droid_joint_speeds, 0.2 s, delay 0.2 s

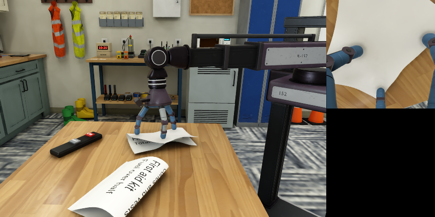R joints 28 105 105 8 -90 87, 639 -270 930, 6 13 -99, -41 -90 -14, 115, tips 0 -40 146, 68 39 147, -68 39 147. Torso joints 693. Camera 1148 289 1260, -65 -69 -31, -73 68 1

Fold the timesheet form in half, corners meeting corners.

[0.00, 0.000, 0.000, 0.00, 0.00, 0.00, 0.19, 0.000, 0.000, 0.000, 0.000, 0.000, 0.000, 0.000, 0.000, 0.000, 0.000]
